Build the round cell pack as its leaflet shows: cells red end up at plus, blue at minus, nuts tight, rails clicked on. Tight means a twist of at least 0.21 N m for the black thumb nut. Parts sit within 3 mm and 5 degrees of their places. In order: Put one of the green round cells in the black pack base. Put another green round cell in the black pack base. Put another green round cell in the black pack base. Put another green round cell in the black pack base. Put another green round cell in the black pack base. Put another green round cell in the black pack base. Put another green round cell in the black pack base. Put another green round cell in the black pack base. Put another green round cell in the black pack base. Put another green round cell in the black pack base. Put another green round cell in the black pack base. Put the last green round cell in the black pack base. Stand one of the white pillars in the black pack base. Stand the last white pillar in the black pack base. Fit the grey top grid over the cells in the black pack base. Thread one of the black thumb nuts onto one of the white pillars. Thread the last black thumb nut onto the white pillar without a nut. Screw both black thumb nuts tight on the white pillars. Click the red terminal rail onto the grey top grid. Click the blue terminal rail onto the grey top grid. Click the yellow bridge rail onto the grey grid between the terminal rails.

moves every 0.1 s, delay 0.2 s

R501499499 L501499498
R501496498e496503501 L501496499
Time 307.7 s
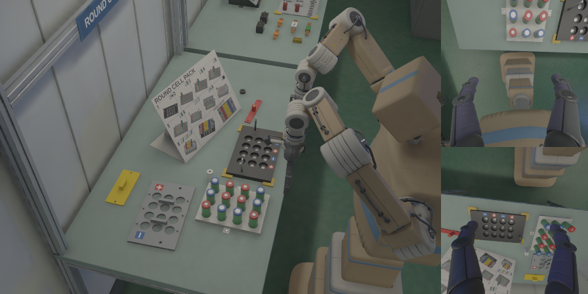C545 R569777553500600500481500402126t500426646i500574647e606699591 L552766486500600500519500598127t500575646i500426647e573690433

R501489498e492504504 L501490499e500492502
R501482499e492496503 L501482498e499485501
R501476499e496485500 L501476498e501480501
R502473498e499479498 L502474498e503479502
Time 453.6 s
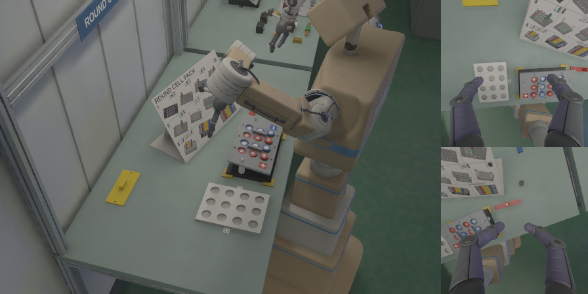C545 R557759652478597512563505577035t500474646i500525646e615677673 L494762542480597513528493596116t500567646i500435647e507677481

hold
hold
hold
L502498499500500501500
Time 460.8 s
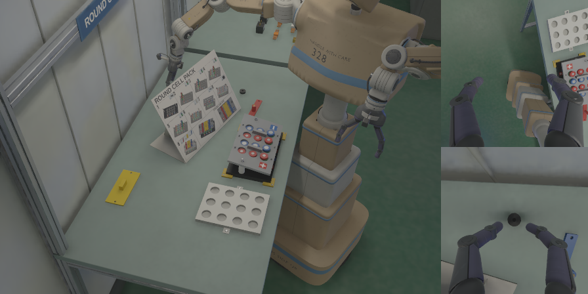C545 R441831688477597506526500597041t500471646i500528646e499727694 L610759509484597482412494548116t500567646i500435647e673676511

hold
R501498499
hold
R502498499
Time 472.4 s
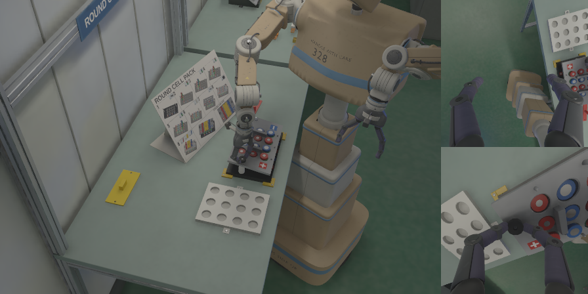C545 R521819552499600500584500555022t500482645i500520646e524732602 L610759509484597482412494548116t500567646i500435647e672676511

R502499501499554500500
R501499501500555500500
R501499500500554499500
R501499500499554500500
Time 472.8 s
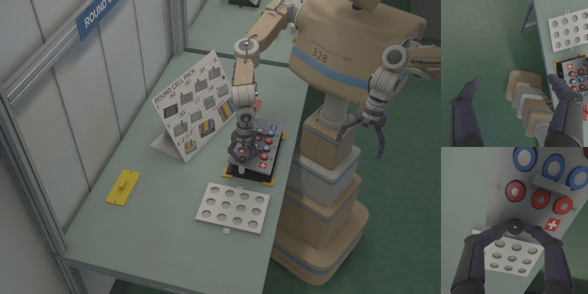C545 R521819552499600501597501477022t500482645i500520646e525734602 L610759509484597482412494548116t500567646i500435647e672676511

R501498500499555500500
R501498500499553500500
R500498500499554500500
R500498501499555500500
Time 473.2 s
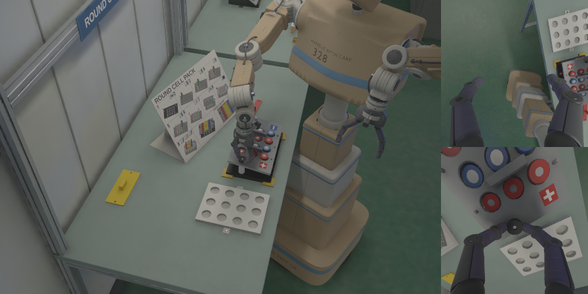C545 R521819552500600501543501410022t500480646i500519646e526736602 L610759509484597482412494548116t500567646i500435647e672676511

R500498501499555500500i500480492
R500498501499554500500
R500498501499555500500
R500498501499553501500
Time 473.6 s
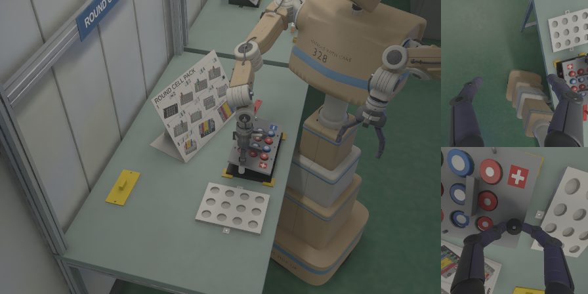C545 R521819552500600500473500404022t500480646i500519646e526737602 L610759509484597482412494548116t500567646i500435647e672676511

R500498501500536501500
R500498501500515500500
hold
hold
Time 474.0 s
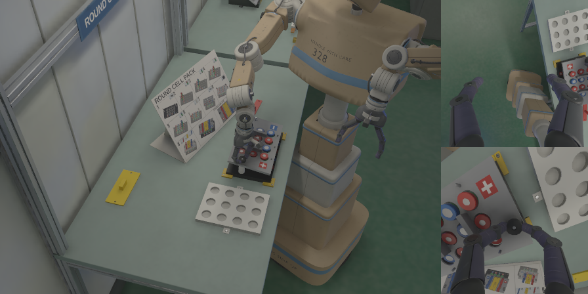C545 R521819552500600501428500430022t500480646i500519646e526736601 L610759509484597482412494548116t500567646i500435647e672676511

Rt500509497i500488496 Lt500490500i500509500
R500497502t500502500i500498500 Lt500488500i500512500
R500493501t500498500i500502500 Lt500489500i500511500
R499489502t500496500i500504500 Lt500494500i500511500
R493482508499497502500t500493499i500508499 Lt500496500i500512500
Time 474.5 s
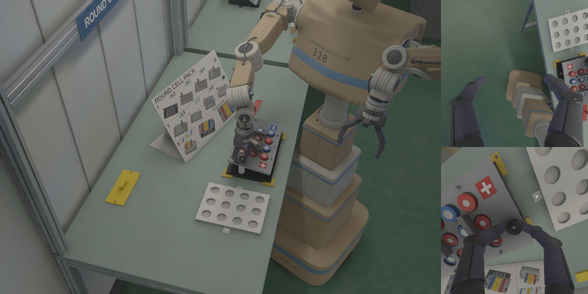C545 R521818552500600500428500430025t500478647i500520646e526736602 L610759509484597482412494548095t500556646i500445647e672676511

R487478517499492503500t500493499i500507500 Lt500496500i500512500
R484481531498487504500t500496500i500505501 Lt500494500i500512500
R484485541498483506500i500503501e460482537 Lt500492500i500512500
R487486549497480507500e461476543 Lt500491500i500512500
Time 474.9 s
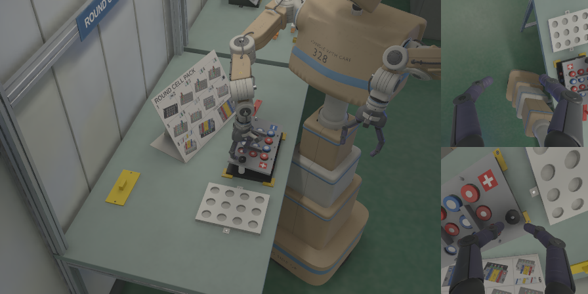C545 R517811556496600499434496425038t500471646i500526646e514729610 L610759508484597482412494548078t500551646i500457647e672676511

R493487554497478507500e466475547 Lt500492500i500505500
R499488555496478506500e473473547 Lt500492500i500505500e498502499
R502487553496480505500e481470544 Lt500489500
R504490545497484504500e487478537 Lt500492499i500514497
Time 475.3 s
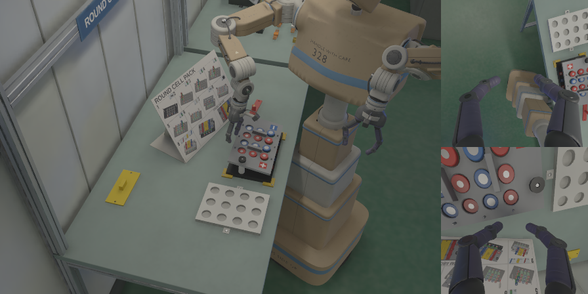C545 R512806577486599490461486409040t500471646i500528647e498718631 L610759509484597482412494548057t500541646i500467647e673676511

R504493532498488503500e492491527 Lt500496500i500501500
R502495518499493501500e496496517 Lt500494499i500508498
R501498507500497500500 Lt500498500i500495501
hold
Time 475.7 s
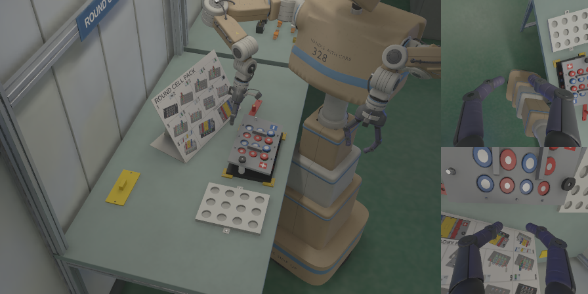C545 R513802594484597482483479404040t500471646i500528647e494712644 L610759509484597482412494548042t500532646i500474646e672676511

R501498500 Lt500501501
hold
hold
Li500499500
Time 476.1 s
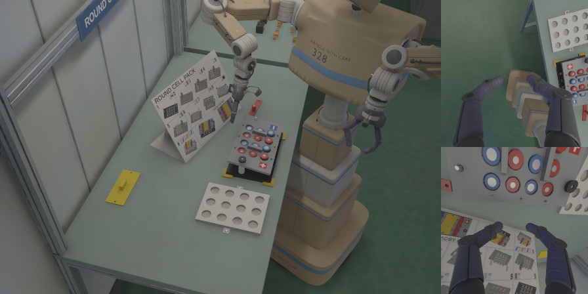C545 R513802594484597482484479404040t500471646i500528647e494712644 L610759509484597482412494548043t500530646i500471646e672676511

R500499502 L501499501
hold
R501499502
hold
hold
